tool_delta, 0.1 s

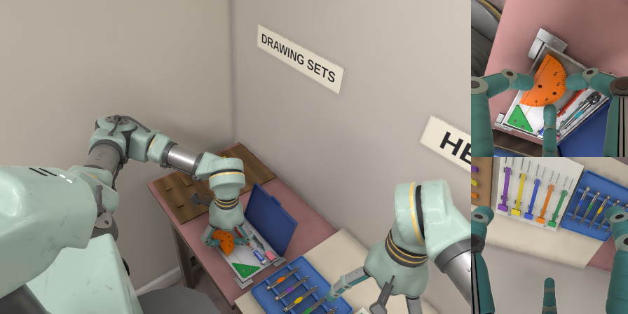R 241 610 302, 0 100 0, -41 0 91, 142, tips 0 -82 147, 71 41 147, -71 41 147. L -37 811 573, -3 100 -2, -8 1 100, 43, tips 0 30 133, 25 -15 134, -26 -14 133. Base. Camera 1505, -1 67 74, 100 2 0

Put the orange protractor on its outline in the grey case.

R500500500 L500500502500500500496t500499499i498501499m502500499 B500500500
